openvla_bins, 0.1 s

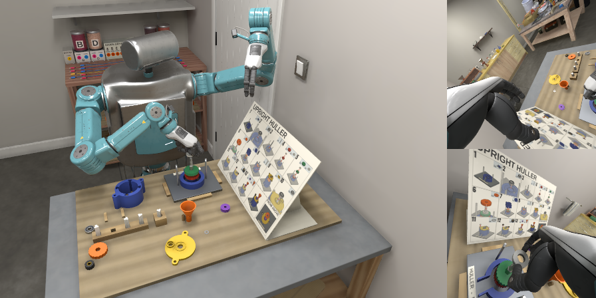R -124 24 1265, 9 71 70, 89 27 -38, 18, tips 17 23 107, 17 69 108, 6 45 63. L 89 -203 1089, -1 83 56, 14 -55 82, 68, tips 15 -5 124, 23 -88 126, 7 -88 125. Base. Camera 881, 1 -83 -55

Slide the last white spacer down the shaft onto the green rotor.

128 132 130 128 128 128 8 128 128 128 128 128 128 128 128 128 128 128 128 128 128 128 181 128 128 128 128 128 128 128 128 128 128 128 128
